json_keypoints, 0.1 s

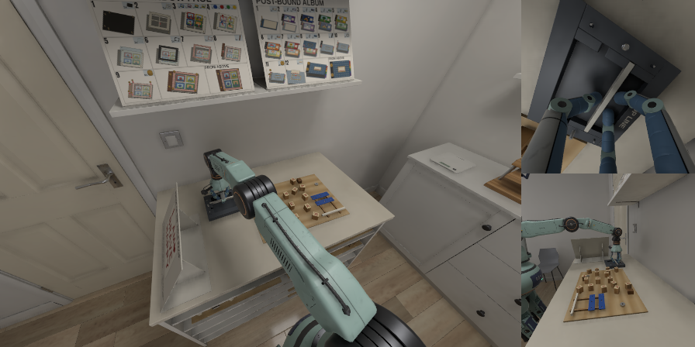R 684 129 27, -3 2 -100, 100 1 -3, 22, tips 0 -19 147, 16 10 146, -16 9 146. Base. Camera 47 177 722, 70 -29 -65, -39 -92 0
{"arm": {"points": [687.1, 127.2, 146.8, 662.7, 129.0, 27.5, 704.3, 129.3, 26.3], "thumb": [0.0, -19.3, 146.6], "index": [16.3, 9.5, 146.5], "middle": [-15.6, 9.2, 146.1]}, "base": [0.0, 0.0, 0.000]}

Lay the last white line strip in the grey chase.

{"arm": {"points": [686.7, 126.3, 154.3, 659.1, 128.0, 35.1, 707.2, 128.4, 33.7], "thumb": [0.0, -22.3, 146.6], "index": [19.3, 11.6, 146.5], "middle": [-19.6, 11.2, 146.1]}, "base": [-0.1, 0.0, 0.000]}
